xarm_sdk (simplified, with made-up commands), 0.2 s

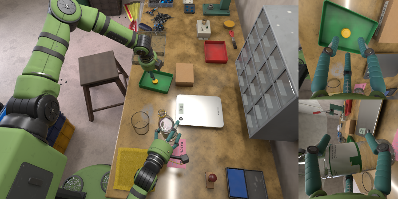R 446 319 810, 38 91 -16, 61 -38 -70, 80. L 340 609 796, 14 21 -97, 80 55 24, 46. Camera 414 13 1507, -10 52 -85, 99 10 -5
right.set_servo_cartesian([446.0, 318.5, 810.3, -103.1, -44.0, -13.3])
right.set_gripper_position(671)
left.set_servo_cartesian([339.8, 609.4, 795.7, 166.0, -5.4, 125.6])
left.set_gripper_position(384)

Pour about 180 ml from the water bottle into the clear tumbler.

right.set_servo_cartesian([449.8, 327.8, 815.4, -105.3, -55.2, -7.6])
right.set_gripper_position(634)
left.set_servo_cartesian([329.1, 594.8, 826.2, 161.5, -6.8, 126.1])
